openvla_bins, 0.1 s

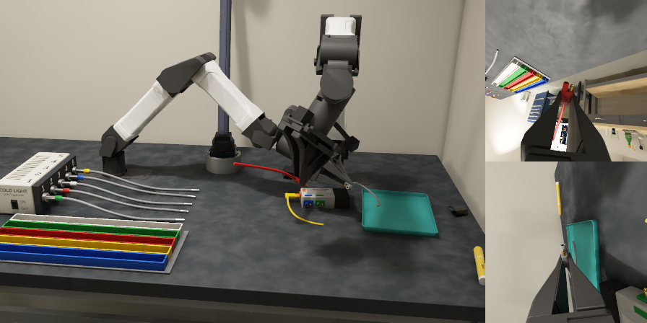R 236 51 1224, 82 48 -30, -39 86 32, 8. L 115 32 1055, -54 84 4, 50 36 -79, 16. Camera 575, 0 -93 -36

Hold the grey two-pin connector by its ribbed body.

126 131 125 134 130 131 0 138 125 135 131 128 124 20
